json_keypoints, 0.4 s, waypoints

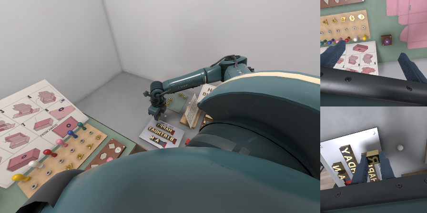R 376 -283 76, 1 0 -100, 34 -94 1, 23. L 433 392 400, 0 0 -100, 0 100 0, 110. Base. Head -41 49. Camera 88 -51 594, 49 -43 -76, -66 -75 0
{"right": {"points": [374.0, -282.3, 196.4, 368.2, -262.5, 76.3, 382.8, -303.1, 76.6]}, "left": {"points": [433.0, 392.1, 520.4, 433.0, 457.1, 400.5, 433.1, 327.1, 400.4]}, "base": [0.0, 0.0, 0.000], "head": [-0.716, 0.856]}

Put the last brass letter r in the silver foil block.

{"right": {"points": [278.4, -225.5, 191.4, 275.1, -215.8, 71.4, 281.7, -234.7, 71.4]}, "left": {"points": [432.8, 392.2, 520.2, 432.8, 457.2, 400.3, 432.9, 327.2, 400.2]}, "base": [0.3, -0.1, 0.001]}
